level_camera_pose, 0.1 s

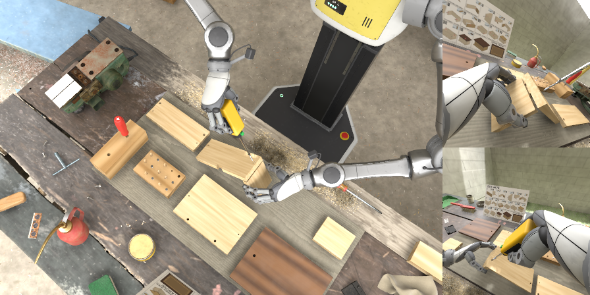R 46 961 493, 41 85 -32, -56 -5 -83, 35, tips 14 25 134, 26 76 136, 7 76 135, -11 46 60. L 131 1167 405, -74 45 50, 57 3 82, 83, tips 10 0 134, 26 -99 136, 7 -100 135, -11 -100 131. Base. Camera 2055, 2 92 40, 100 -2 0
R512740373541585468444495417035t500500500i500500500m500500500r500500500 L533792351426545550557503582083t500500500i500500500m500500500r500500500 B500500500

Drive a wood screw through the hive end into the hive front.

R512740373541585468444495417021t498543482i497476493m499478492r500499500 L533792351426545550557503582068t497453494i498526499m499514499r500508500
